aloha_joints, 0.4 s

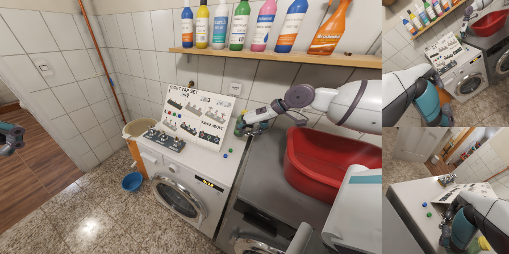R joints 113 118 -88 127 101 -47 -40, 435 -569 125, 15 -18 -97, 77 64 0, 8, tips 24 37 133, 27 75 135, 9 56 79. L joints 103 58 -46 120 104 -84 -8, 580 180 319, 0 1 -100, -35 94 1, 28, tips 24 -24 133, 25 -92 135, 9 -54 93. Torso joints 412. Base. Head -37 37. Camera 213 -52 528, 64 -48 -60, -60 -80 0
[1.803, 1.020, -0.797, 2.095, 1.815, -1.472, -0.133, 0.24, 0.024, -0.024, 0.133, 0.025, -0.092, 0.135, 0.009, -0.054, 0.093, 1.965, 2.058, -1.543, 2.212, 1.771, -0.821, -0.705, 0.07, 0.024, 0.037, 0.133, 0.027, 0.075, 0.135, 0.009, 0.056, 0.079, 0.412, 0.000, 0.000, 0.000, -0.641, 0.643]

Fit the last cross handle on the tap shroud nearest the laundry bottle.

[1.806, 1.020, -0.795, 2.094, 1.817, -1.474, -0.133, 0.24, 0.024, -0.024, 0.133, 0.024, -0.092, 0.136, 0.009, -0.055, 0.092, 1.996, 1.810, -1.546, 2.165, 1.985, -0.953, -1.097, 0.00, 0.025, 0.046, 0.130, 0.029, 0.066, 0.131, 0.009, 0.056, 0.079, 0.410, 0.000, 0.000, 0.000, -0.640, 0.643]
